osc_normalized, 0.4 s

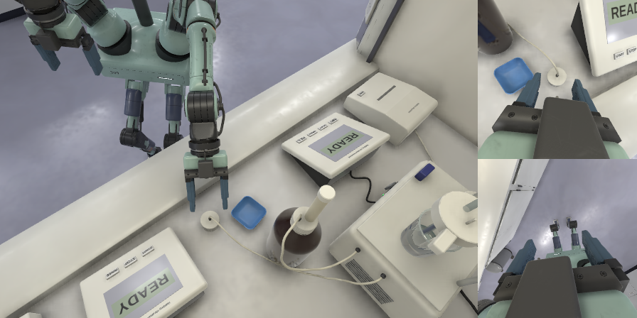R 363 24 202, 0 0 -100, 0 -100 0, 94. L 610 377 55, 68 14 -72, 21 -98 0, 64. Camera 876 449 709, -52 -2 -85, -11 99 4

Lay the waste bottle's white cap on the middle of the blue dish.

[0.000, 0.000, 0.000, 0.000, 0.000, 0.000, -1.00, 0.100, 0.023, -0.106, 0.001, 0.007, 0.000, -0.36]
